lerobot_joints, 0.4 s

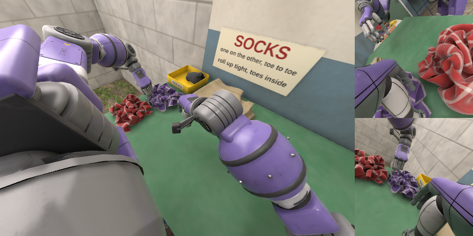R joints 82 -9 -74 105 33 -74 29, 327 287 943, 7 20 -98, 34 92 21, 51, tips 14 14 124, 21 80 125, 3 80 126, -13 80 122. L joints 125 89 -127 53 144 -89 -139, 301 587 858, 14 -4 -99, -4 100 -5, 28, tips 15 -16 125, 16 -74 126, 6 -44 74, -10 -40 66. Torso joints 407. Base. Head 55 50. Camera 139 63 1282, 37 53 -77, 82 -57 0
{"right_j1.pos": 82.2, "right_j2.pos": -8.8, "right_j3.pos": -74.5, "right_j4.pos": 105.5, "right_j5.pos": 33.5, "right_j6.pos": -73.5, "right_j7.pos": 29.2, "right_grip.pos": 53, "right_thumb_x.pos": 14.5, "right_thumb_y.pos": 13.9, "right_thumb_z.pos": 124.3, "right_index_x.pos": 21.4, "right_index_y.pos": 80.0, "right_index_z.pos": 125.3, "right_middle_x.pos": 3.5, "right_middle_y.pos": 80.4, "right_middle_z.pos": 125.6, "right_ring_x.pos": -12.7, "right_ring_y.pos": 80.5, "right_ring_z.pos": 121.9, "left_j1.pos": 125.0, "left_j2.pos": 89.4, "left_j3.pos": -127.1, "left_j4.pos": 52.9, "left_j5.pos": 144.4, "left_j6.pos": -88.6, "left_j7.pos": -138.7, "left_grip.pos": 29, "left_thumb_x.pos": 15.3, "left_thumb_y.pos": -16.1, "left_thumb_z.pos": 124.7, "left_index_x.pos": 15.6, "left_index_y.pos": -73.7, "left_index_z.pos": 125.5, "left_middle_x.pos": 6.3, "left_middle_y.pos": -43.6, "left_middle_z.pos": 74.5, "left_ring_x.pos": -9.8, "left_ring_y.pos": -40.3, "left_ring_z.pos": 66.2, "t1.pos": 406.7, "forward.pos": 0.0, "left.pos": 0.0, "turn_left.pos": 0.0, "pan.pos": 55.0, "tilt.pos": 49.9}

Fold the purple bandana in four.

{"right_j1.pos": 82.2, "right_j2.pos": -8.8, "right_j3.pos": -74.5, "right_j4.pos": 105.5, "right_j5.pos": 33.5, "right_j6.pos": -73.5, "right_j7.pos": 29.2, "right_grip.pos": 54, "right_thumb_x.pos": 14.6, "right_thumb_y.pos": 14.4, "right_thumb_z.pos": 124.3, "right_index_x.pos": 21.4, "right_index_y.pos": 79.4, "right_index_z.pos": 125.4, "right_middle_x.pos": 3.5, "right_middle_y.pos": 80.6, "right_middle_z.pos": 125.6, "right_ring_x.pos": -12.7, "right_ring_y.pos": 80.6, "right_ring_z.pos": 121.9, "left_j1.pos": 122.4, "left_j2.pos": 88.0, "left_j3.pos": -128.6, "left_j4.pos": 51.5, "left_j5.pos": 147.6, "left_j6.pos": -87.2, "left_j7.pos": -141.0, "left_grip.pos": 20, "left_thumb_x.pos": 14.8, "left_thumb_y.pos": -22.4, "left_thumb_z.pos": 124.7, "left_index_x.pos": 14.6, "left_index_y.pos": -69.1, "left_index_z.pos": 125.6, "left_middle_x.pos": 6.3, "left_middle_y.pos": -43.7, "left_middle_z.pos": 74.8, "left_ring_x.pos": -9.9, "left_ring_y.pos": -39.6, "left_ring_z.pos": 65.9, "t1.pos": 406.7, "forward.pos": -0.1, "left.pos": -0.1, "turn_left.pos": 0.0, "pan.pos": 55.0, "tilt.pos": 49.9}
